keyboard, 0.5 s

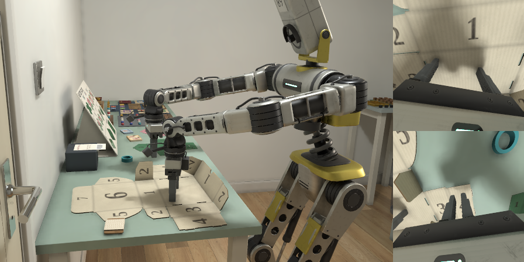R -149 435 1356, -1 100 -2, -27 2 96, 14. L -59 482 1120, 0 100 0, 4 0 100, 90. Base. Camera 497, 1 25 97, 100 -3 0

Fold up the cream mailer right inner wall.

R> d35 f43 w63 i1
